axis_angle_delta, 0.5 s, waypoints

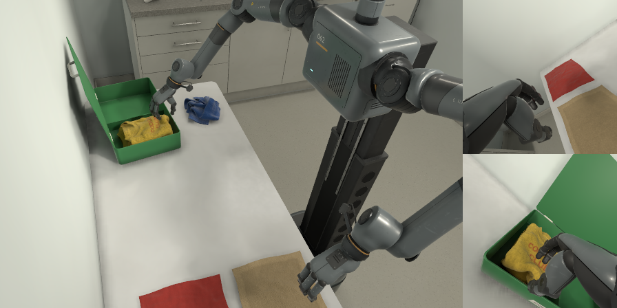R 519 -508 126, -5 -1 -100, 100 5 -5, 45, tips 17 16 124, 26 77 125, 6 78 125, -15 78 121. L 377 442 271, -1 0 -100, -100 -9 1, 46, tips 17 -15 124, 26 -78 125, 6 -78 125, -15 -78 121. Base. Camera 768 720 1106, -31 -64 -70, -92 38 5

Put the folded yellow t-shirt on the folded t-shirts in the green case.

right position: -2.5 2.1 6.0; rotation: 0.09 -1.00 0.03 5.9; gripper: 4.6; thumb: 0.0 -0.1 0.0; index: 0.1 0.0 0.0; middle: 0.0 0.1 0.0; ring: -0.1 0.1 0.0
left position: 0.0 0.0 0.0; gripper: 4.6; thumb: 0.0 0.0 0.0; index: 0.0 0.1 0.0; middle: 0.0 0.0 0.0; ring: 0.0 0.1 0.0
base: 0.0 0.0 0.0
